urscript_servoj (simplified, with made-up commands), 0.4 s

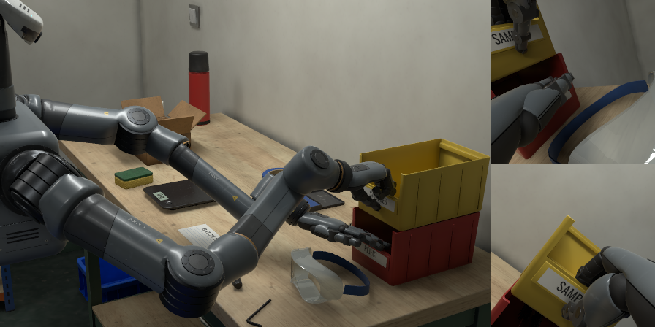R joints 38 56 -32 98 20 -48 52, 744 -283 164, 52 0 -85, 85 0 52, 0, tips 17 38 123, 24 54 123, 6 53 124, -13 41 61. L joints 86 8 -104 52 49 -3 77, 672 -256 18, 5 -46 -88, -73 58 -35, 29, tips 58 -103 74, 33 -143 96, 6 -154 100, -22 -144 97. Torso joints 645. Camera -155 -1353 729, 45 83 -33, 88 -48 1
right: servoj([0.6590, 0.9854, -0.5565, 1.7168, 0.3411, -0.8326, 0.9019])
right: rq_move(255)
right: set_thumb([0.017, 0.038, 0.123])
right: set_index([0.024, 0.054, 0.123])
right: set_middle([0.006, 0.053, 0.124])
right: set_ring([-0.013, 0.041, 0.061])
left: servoj([1.5010, 0.1334, -1.8206, 0.9141, 0.8572, -0.0448, 1.3476])
left: rq_move(179)
left: set_thumb([0.058, -0.103, 0.074])
left: set_index([0.033, -0.143, 0.096])
left: set_middle([0.006, -0.154, 0.100])
left: set_ring([-0.022, -0.144, 0.097])
set_torso([0.645])

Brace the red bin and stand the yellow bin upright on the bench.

right: servoj([0.7010, 1.0096, -0.5351, 1.7388, 0.3926, -0.8720, 0.8782])
right: set_thumb([0.021, 0.066, 0.109])
right: set_index([0.023, 0.041, 0.118])
right: set_middle([0.006, 0.041, 0.116])
right: set_ring([-0.013, 0.042, 0.058])
left: servoj([1.5026, 0.1323, -1.8282, 0.9139, 0.8672, -0.0415, 1.3512])
left: rq_move(178)
left: set_middle([0.006, -0.155, 0.099])
left: set_ring([-0.022, -0.143, 0.098])
